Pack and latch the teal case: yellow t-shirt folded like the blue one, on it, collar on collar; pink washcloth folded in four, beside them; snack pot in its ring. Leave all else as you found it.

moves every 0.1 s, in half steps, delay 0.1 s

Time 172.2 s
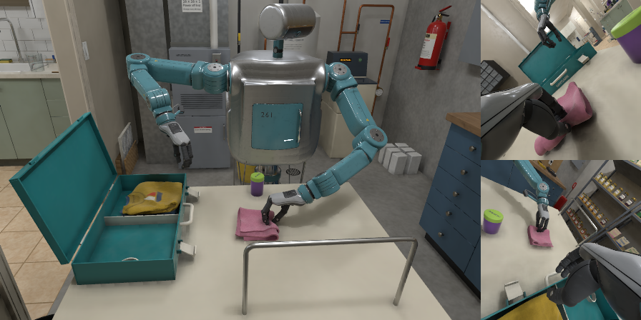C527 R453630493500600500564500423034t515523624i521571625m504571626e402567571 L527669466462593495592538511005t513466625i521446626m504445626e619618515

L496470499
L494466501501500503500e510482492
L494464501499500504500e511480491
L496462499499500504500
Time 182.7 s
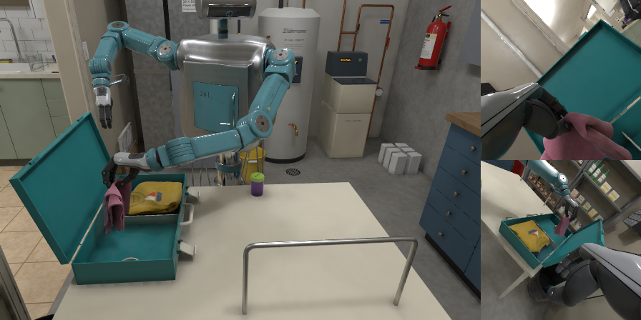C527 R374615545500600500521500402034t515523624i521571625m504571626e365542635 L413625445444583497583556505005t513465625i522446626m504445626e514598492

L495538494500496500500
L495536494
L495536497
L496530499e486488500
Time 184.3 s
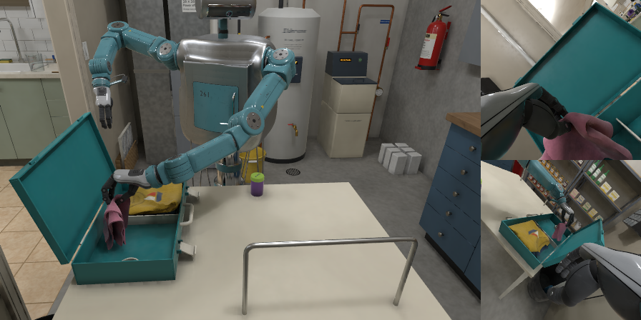C527 R374615545500600500521500402034t515523624i521571625m504571626e365542635 L412636443444583495582556507005t513465625i522446626m504445626e507596494

hold
hold
hold
hold
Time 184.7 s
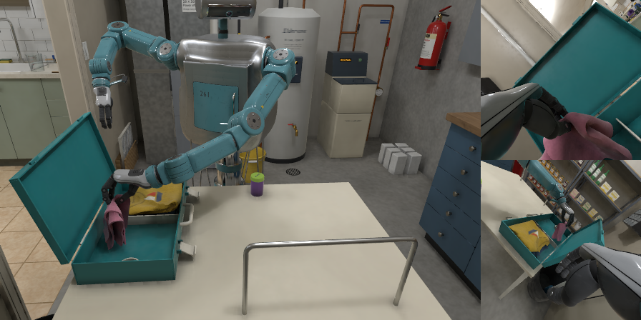C527 R374615545500600500521500402034t515523624i521571625m504571626e365542635 L412636443444583495583556507005t513465625i522446626m504445626e507596494

hold
hold
hold
hold
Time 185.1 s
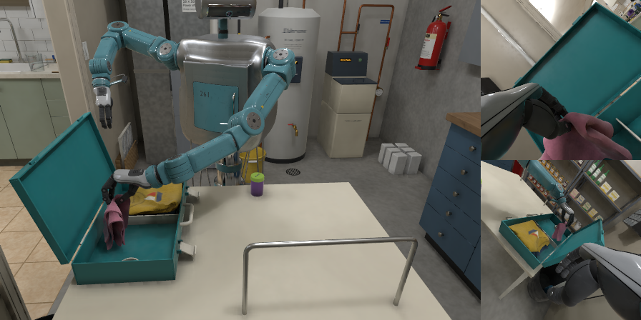C527 R374615545500600500521500402034t515523624i521571625m504571626e365542635 L412636443444583495583556507005t513465625i522446626m504445626e507596494

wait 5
L496500502499498502500
L491502503499494504500
L489504502500492507500
L489506502500492507500e501508506
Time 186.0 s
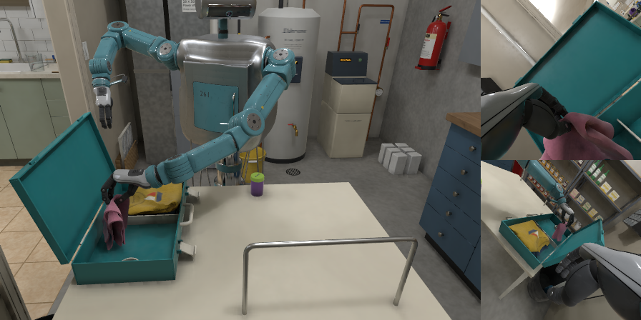C527 R374615545500600500521500402034t515523624i521571625m504571626e365542635 L411637444443582494582557509005t513465625i522446626m504445626e507597495

L491508503498492506500e504510505
L493510503497492508500e504516508
L497516505500492507500e503518509
L499522504499492504500e503514509
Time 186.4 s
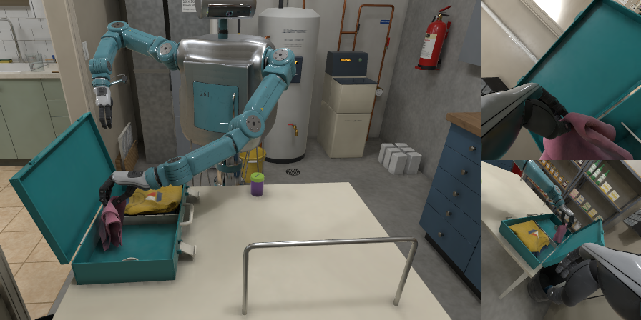C527 R374615545500600500521500402034t515523624i521571625m504571626e365542635 L409638444439579489578561513005t513465624i522446626m504444626e508600497

L505524503e503510507
L511524502e505508503
L522520500501502498500e519512496
L532516503501504498500e534516492
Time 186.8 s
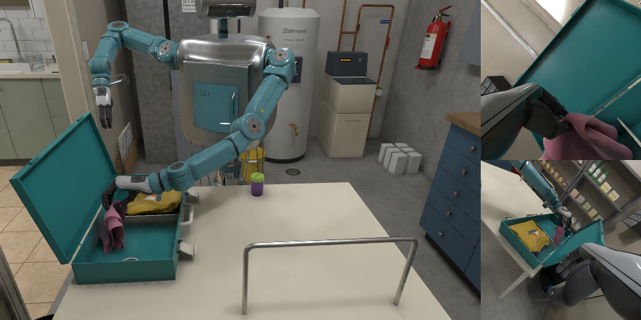C527 R374615545500600500521500402034t515523624i521571625m504571626e365542635 L409643445438578487576563515005t513465624i522446626m504444626e508602498

L537514503499504497500e541516494
L537514503501504496500e536512493
L533518501503506492500e530506491
L530522501503506488500e522502489
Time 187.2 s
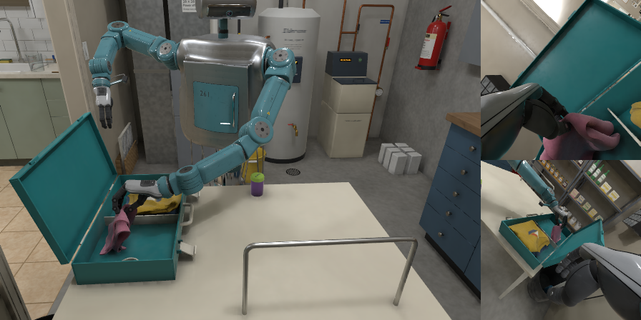C527 R374615545500600500521500402034t515523624i521571625m504571626e365542635 L418647445441580490579560513005t513465624i522446626m504444626e518606496

L528524502502506487500e517498490
L526526501502506487500
L526526501503504485500
L523524501501504484500t504477492
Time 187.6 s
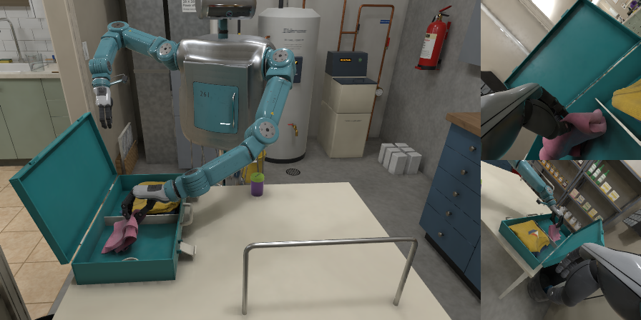C527 R374615545500600500521500402034t515523624i521571625m504571626e365542636 L424652446448585494585552511005t513465625i522446626m504445626e521605494

L522522500501504484500
L521522502502502482500
L518522502502502482500
L516520501502502482500
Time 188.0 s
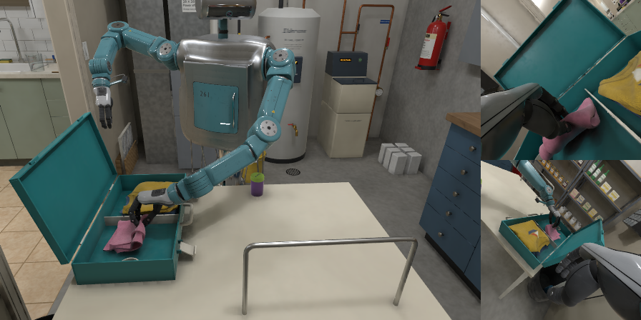C527 R374615545500600500521500402034t515523624i521571625m504571626e365542635 L428657446458590495590543510005t513466625i522446626m504445626e522604493

L516518501502502482500
L514516500502502482500
L513516502501502484500
L512512501501502484500
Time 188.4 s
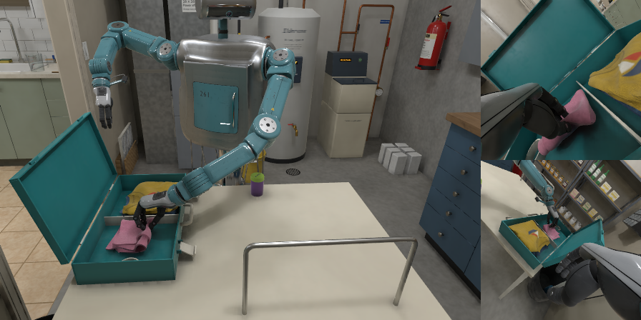C527 R374615545500600500521500402034t515523624i521571625m504571626e365542635 L432661447470595498595531509005t513466625i522447626m504446626e521601491

L510510500501502484500
L509510501500500486500
L509508501500500486500
L507508500502500487500
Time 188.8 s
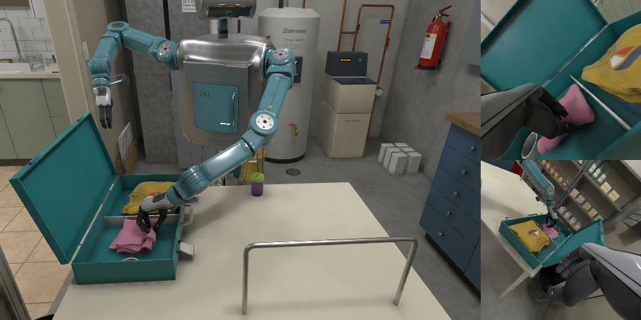C527 R374615545500600500521500402034t515523624i521571625m504571626e365542635 L435664447480598498598520508005t513467625i522447626m504446625e520599490

L504508501501500488500
L504506501501500488500
L506504499500500490500
L504504501501500491500
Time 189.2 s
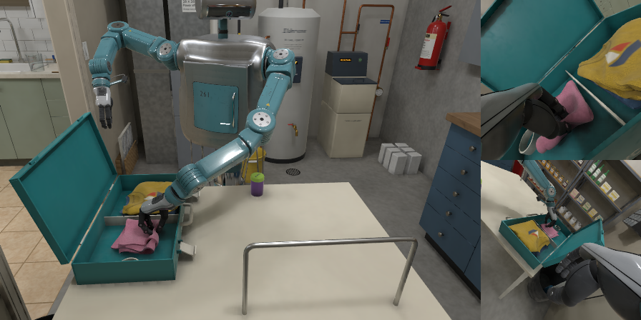C527 R374615545500600500521500402034t515523624i521571625m504571626e365542635 L437666447489599499599511508005t513467625i521448626m504446625e517597490

Lt504475491
L500500500
hold
hold
hold
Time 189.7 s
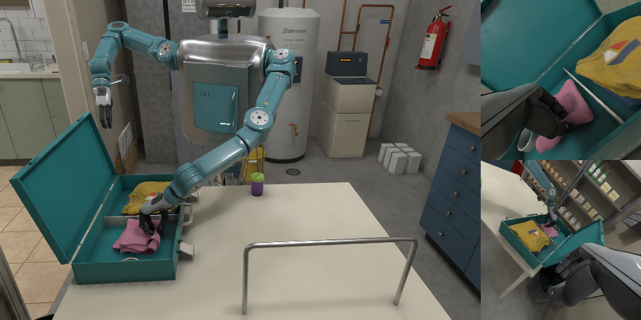C527 R374615545500600500521500402034t515523624i521571625m504571626e365542635 L437666447493600500599507508005t513467625i521448626m504447625e516596490

Lt503483494i499506497m501502498
Lt502497498i500493500m500492500
Lt502507499i500486500m500487500
Lt502510499i500484499m500486500
Lt501511500i499486499m500489500
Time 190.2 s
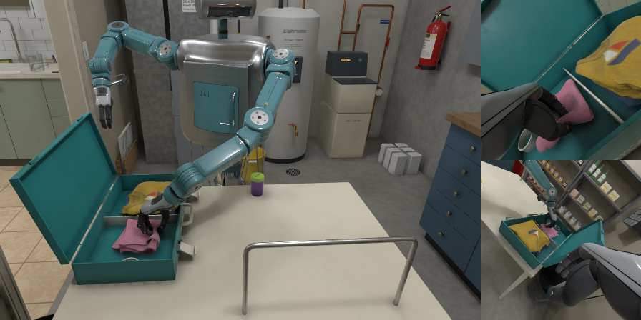C527 R374615545500600500521500402034t515523624i521571625m504571626e365542635 L438666447493600500599507508021t515472624i521436625m504435625e516596490

Lt500505500i500494500m500495500
Lt500501500m500499500
Lt500499500i500502500
Li500502500
Li500501500
L500500500501500496500
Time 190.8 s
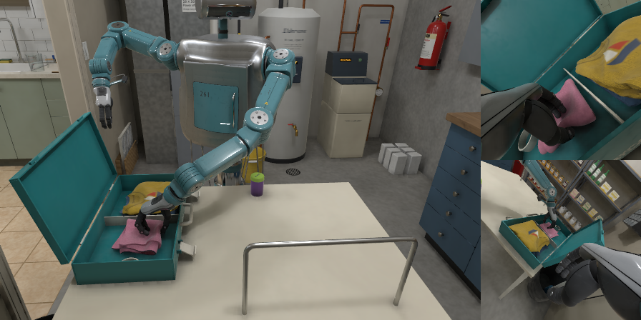C527 R374615545500600500521500402034t515523624i521571625m504571626e365542635 L438666447493600500599507508031t515476624i521430625m504430625e516596490

L500500500501500491500
L500498500501500488500
L501496503500500486500
L500494500501500484500
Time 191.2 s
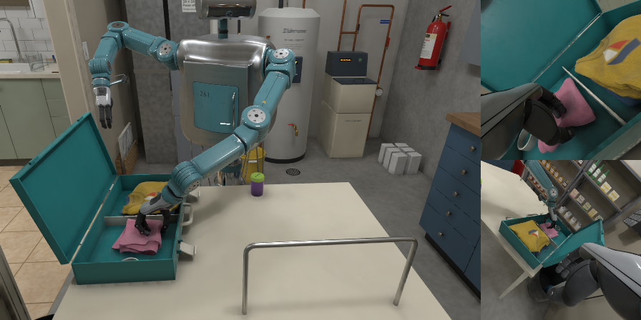C527 R374615545500600500521500402034t515523624i521571625m504571626e365542635 L438666447499600500600501508031t515476624i521431625m504430625e513594490

L500492500502500482500
L502482501502500487500
L503470499500500490500
L506460499500500493500
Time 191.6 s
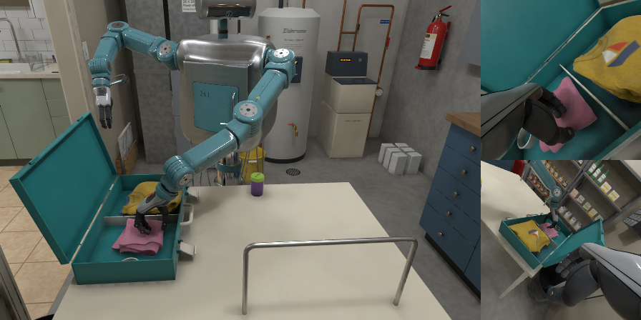C527 R374615545500600500521500402034t515523624i521571625m504571626e365542635 L439663447511599501599489508031t515476624i521431625m504430625e509590489

L504452501
L508454503498500503500e546478471
L508456506494500508500e556482471
L510460507496500509500
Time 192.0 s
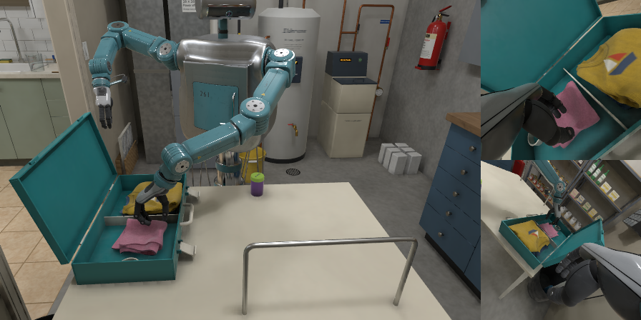C527 R374615545500600500521500402034t515523624i521571625m504571626e365542635 L440653447511599499599489509031t515476624i521431625m504430625e518585484

L509462508498500511500
L509464508498500511500
L509468508497500508500
L507472507497500508500
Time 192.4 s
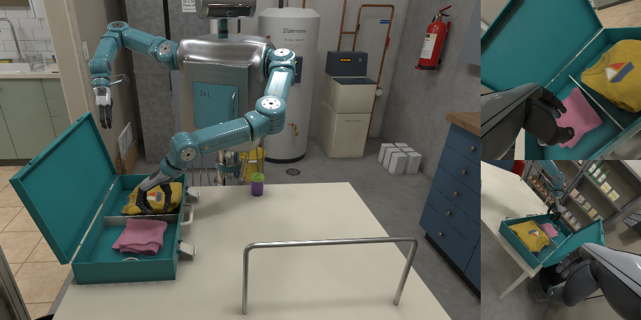C527 R374615545500600500521500402034t515523624i521571625m504571626e365542635 L441646449505600497600496509031t515476624i521431625m504430625e526584481

L505478506498500506500
L504488505
L501496503499502502500
hold
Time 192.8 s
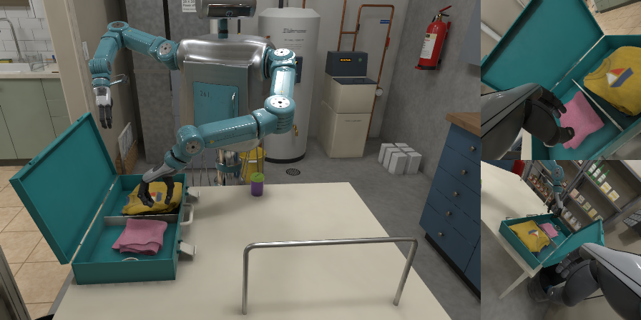C527 R374615545500600500521500402034t515523624i521571625m504571626e365542635 L442641450501600495600500509031t515476624i521431625m504430625e531583480

L500500500500500500500
hold
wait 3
L514494512498500499500t500506500i500493500m500494500
L527486524496502499500t500512500i500488500m500488500
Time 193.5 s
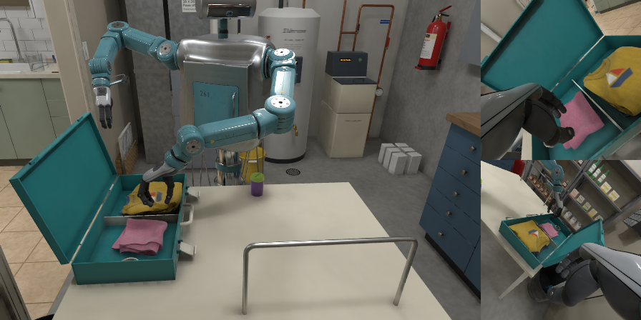C527 R374615545500600500521500402034t515523624i521571625m504571626e365542635 L442641450500600495600500509031t515476624i521431625m504430625e531583480

L539482531496502499500t500517500i500484500m500484500
L546480539496502499500t500517500i500483500m500483500
L551480542496502499500t500512500e567482497
L555480547494504498500i500494500
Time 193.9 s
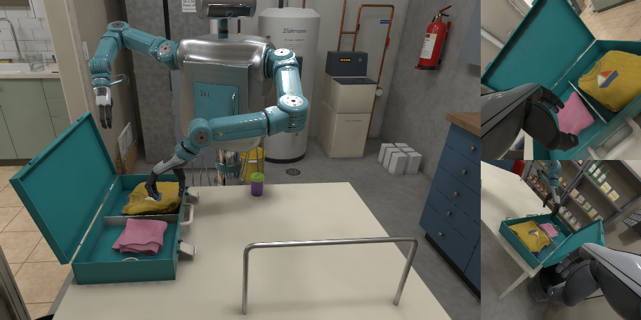C527 R374615545500600500521500402034t515523624i521571625m504571626e365542635 L450638456501600491600500507063t515492624i521414625m504414625e542581479

L558482549493504500500
L562486552493504500500
L562488554494506498500
L562490554494508498500
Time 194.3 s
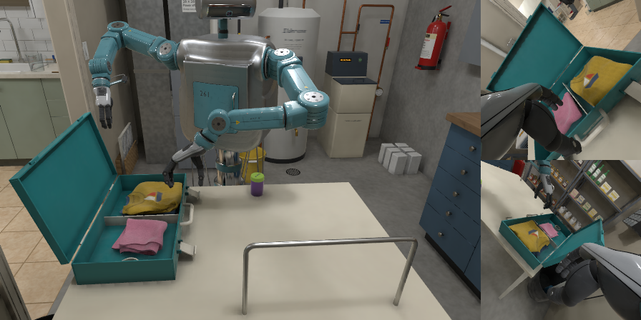C527 R374615545500600500521500402034t515523624i521571625m504571626e365542635 L464634468500599485600501504075t515498624i521408625m504408625e561578481

L560492551493508500500
L558494549493508500500
L555496547494508498500
L549498541496506499500
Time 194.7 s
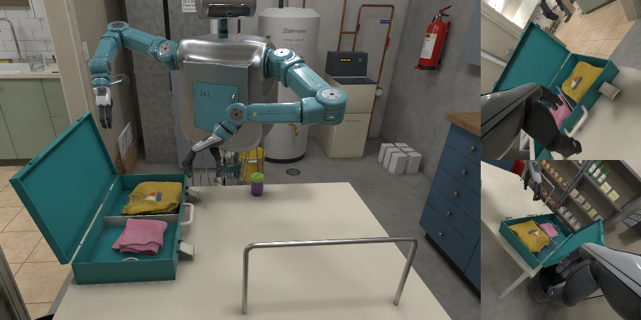C527 R374615545500600500521500402034t515523624i521571625m504571626e365542635 L475632478499598479600501499075t515498624i521408625m504408625e572577485

L543498537496506499500
L535500531
L520500516498502499500
L507500505
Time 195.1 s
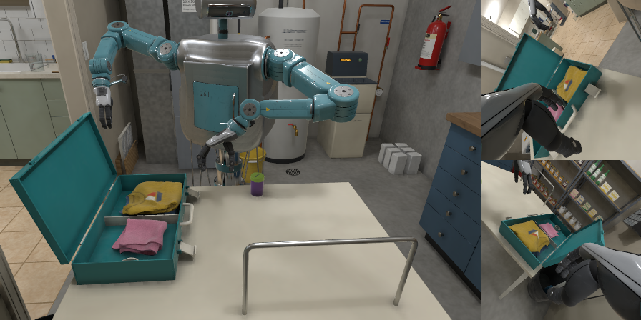C527 R374615545500600500521500402034t515523624i521571625m504571626e365542635 L485631486498597476600500495075t515498624i521408625m504408625e581576490

hold
hold
L500500500
L503500499 B500499501
L504500501 B501498501
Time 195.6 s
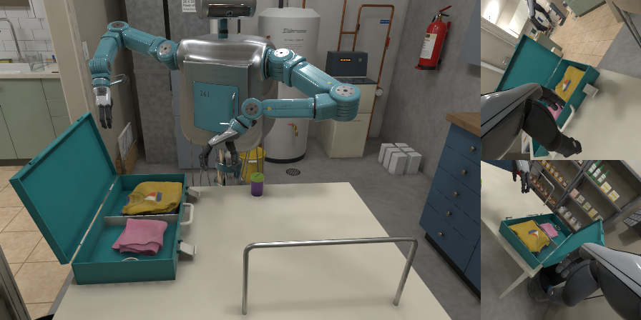C527 R374615545500600500521500402034t515523624i521571625m504571626e365542635 L486631486499597476600500495075t515498624i521408625m504408625e582576491

L504500501 B501497501
L506500499500502500500 B502495502
L508500498 B502494503
L510500500 B502493503
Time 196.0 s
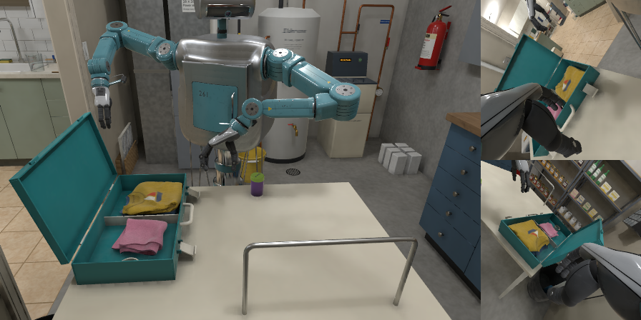C527 R373615545500600500521500402034t515523624i521571625m504571626e364542635 L486631486499597476600500495075t515498624i521408625m504408625e582576492

L512502501500502500500 B503493503
L514502500 B503492503
L516500499 B503490504
L517500500500502500500 B504489504
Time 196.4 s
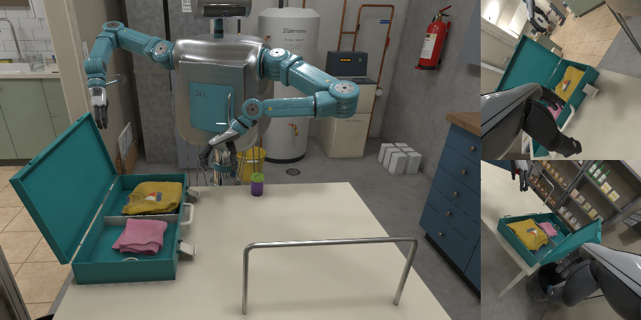C527 R370615543500600500522500402034t515523624i521571625m504571626e358542634 L486631486498597476600500495075t515498624i521408625m504408625e582574496

L517500500 B505488505
L519500496501502498500 B505488505
L521500497 B504487505
L523500499500502500500 B504487505
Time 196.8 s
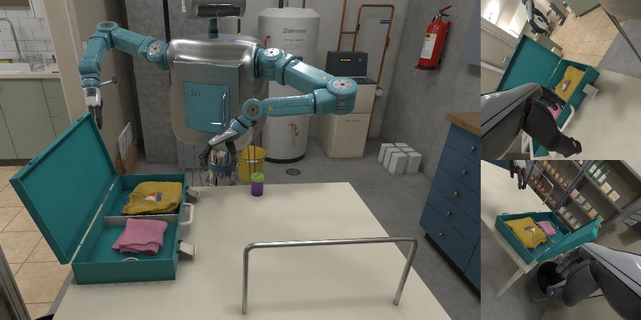C527 R364615542500600500524500403034t515523624i521571625m504571626e352542632 L486631486499597476600500495075t515498624i521408625m504408625e581573500

L522500500500504500500 B505486506
L521500497 B506486506
L522500496500502500500 B506485506
L524500497500502500500 B505485506
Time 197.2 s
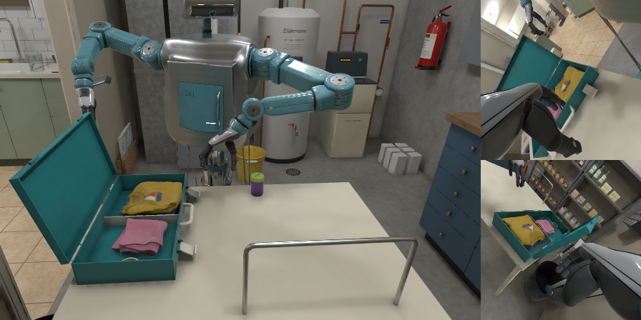C527 R359615540500600500525500403034t515523624i521571625m504571626e344542630 L486631486499597476600500495075t515498624i521408625m504408625e580570506

L524500500500502500500 B505484507
L526500498500504500500 B506484507
L526500498 B506484506
L524500497500502500500 B505485506
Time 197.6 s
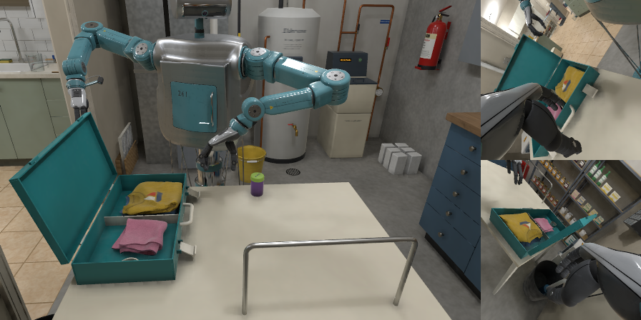C527 R353615538500600500527500404034t515523624i521571625m504571626e338542628 L486631487499597476600500494075t515498624i521408625m504408625e578569511

L524500500500502500500 B505485506
L526500498500502500500 B506485506
L524502497500502500500 B506485506
L521502497501504498500 B505485506
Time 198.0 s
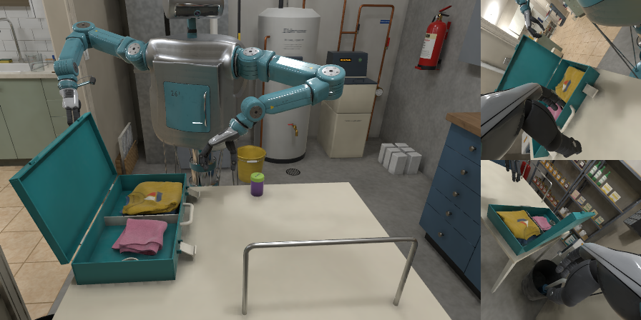C527 R347615536500600500529500404034t515523624i521571625m504571626e330542625 L486631487498597476600500495075t515498624i521408625m504408625e576566517

L523500499 B505486506
L523498499500502500500 B505487506
L521500497 B505487506
L518502498500502500500 B504487505
